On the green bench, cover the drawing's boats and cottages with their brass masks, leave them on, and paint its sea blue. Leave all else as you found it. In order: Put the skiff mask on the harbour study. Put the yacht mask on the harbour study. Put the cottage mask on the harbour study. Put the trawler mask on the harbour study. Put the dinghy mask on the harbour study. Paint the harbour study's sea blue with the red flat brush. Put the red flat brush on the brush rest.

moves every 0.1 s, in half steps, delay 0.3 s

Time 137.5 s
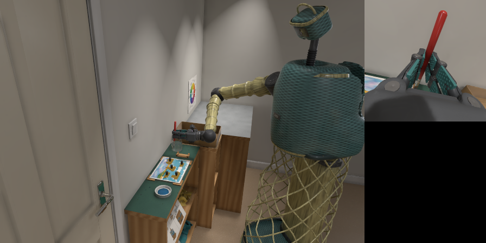C522 R491682639404507527527500596012e573642738

R488512395e457550412
R488512397e461544409
R486512396
R488512395
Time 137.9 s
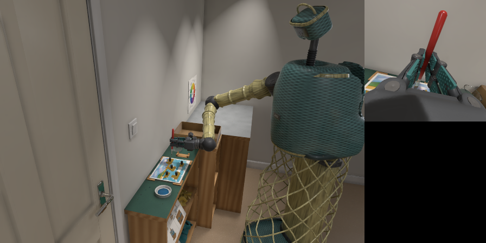C522 R488685616404507527527500596012e561653719

R488512395
R486512398
R486512398e478528404
R488512395e484528403
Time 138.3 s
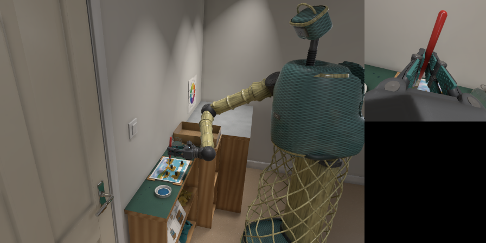C522 R485687593404507527527500596012e552662698

R490512397
R489510405
R490514415
R493526440
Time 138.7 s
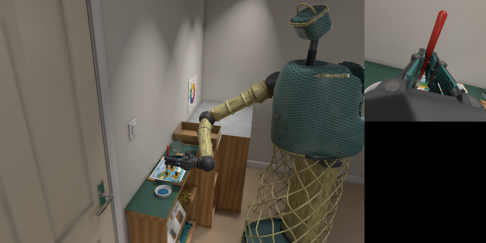C522 R482690567404506527527500596012e546669671

R497536461
R499536484
R501530498
R501518502
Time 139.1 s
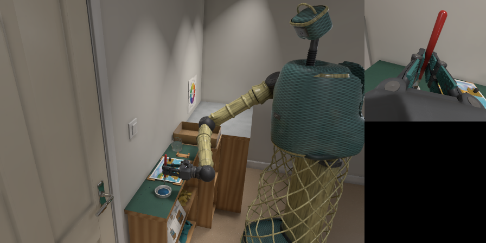C522 R480695554404507527527500596012e545671658

hold
hold
hold
R500506500
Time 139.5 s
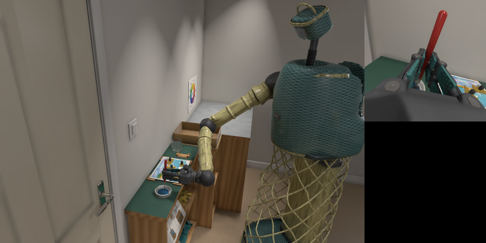C522 R480700553404507527527500596012e546673655

R499514496
R497510482
R493506469
R489508462
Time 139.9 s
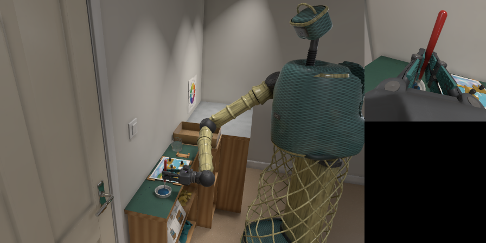C522 R480701553404507527527500596012e547673655

R490508465e504508470
R497508490e507510496
R506506519
R511506536
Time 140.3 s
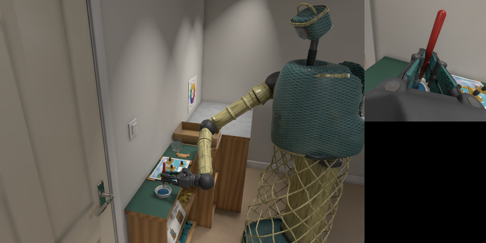C522 R479701547404506528527499596012e546673649

R511506536
R503506510
R492506481
R487506464
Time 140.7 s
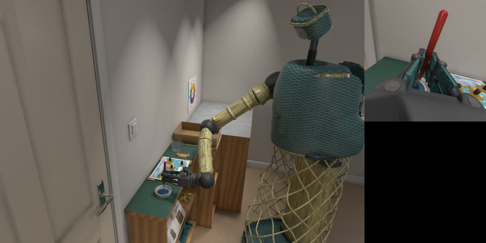C522 R480701550404507526526501596012e547674652

R490506465
R500506492
R506506521
R511506536
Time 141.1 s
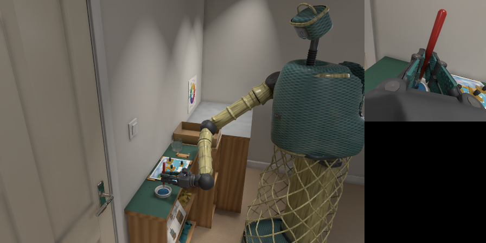C522 R479701546404506527527499596012e547674649

R510504541
R505494525
R501486510
R500486500
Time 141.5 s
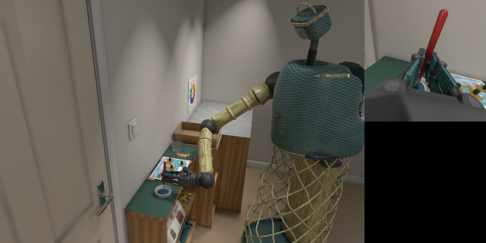C522 R480701550404506526526501596012e547674652

hold
hold
hold
R499490504498500499500
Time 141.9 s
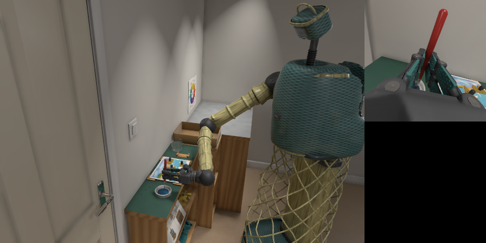C522 R480699552404507527527500596012e546673655

R499476511495500497500
R502464520496500499500
R507460529499500502500e498490536
R507468550500500500500e501490554
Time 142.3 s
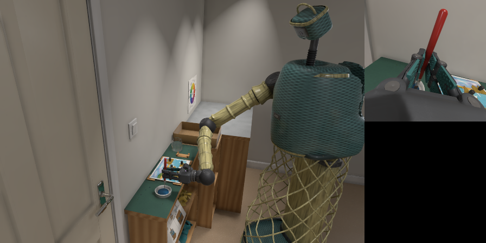C522 R480697554404508527527502596012e546672657

R504480570499500498500e506488571
R507488581
R512496582501502504500
R510504568501502502500
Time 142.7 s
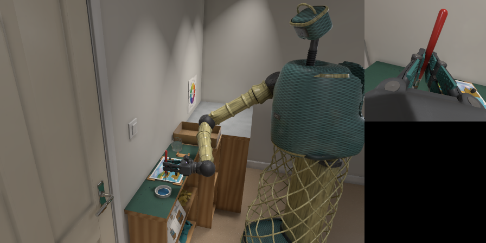C522 R481690562404509526526502596012e546670664

R503514547499502498500
R502530527500500500500
R503546512501500504500
R503542503
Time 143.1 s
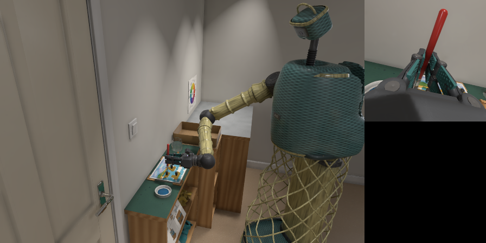C522 R483691579404509526527503596012e549667683

R502532499499500498500
R499524498
R499518498501500498500
R498508492506500498500
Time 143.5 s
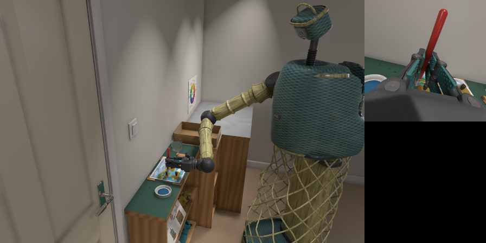C522 R483699581404507526527503596012e550669683

R499500488509500495500
R512494492501500498500e504506499
R532490501492500502500
R541492505492500502500
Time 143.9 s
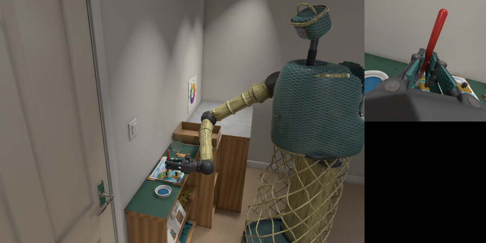C522 R483701580404508527527499596012e551670682

R535498500
R520508496
R506514498
R501510502
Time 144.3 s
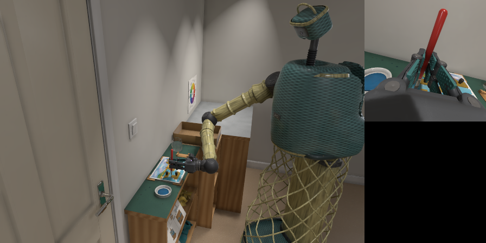C522 R490700580404509526526503596012e552672683

R501506504
R502506506
R500504506
hold
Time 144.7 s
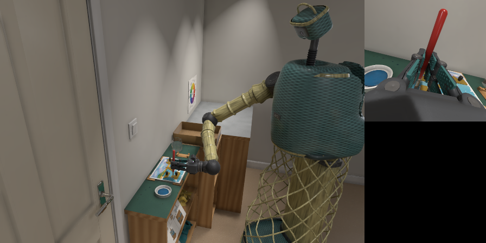C522 R491701580404509526527503596012e553672683

hold
hold
R501496502502500499500
R502488499
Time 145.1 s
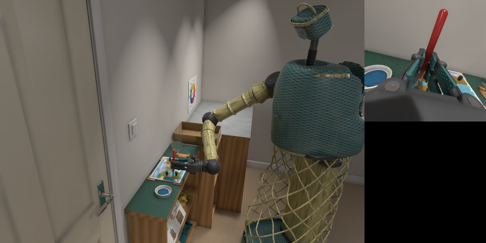C522 R491701580404509526527504596012e553672683

R509486487
R517492474
R521498471
R518502476
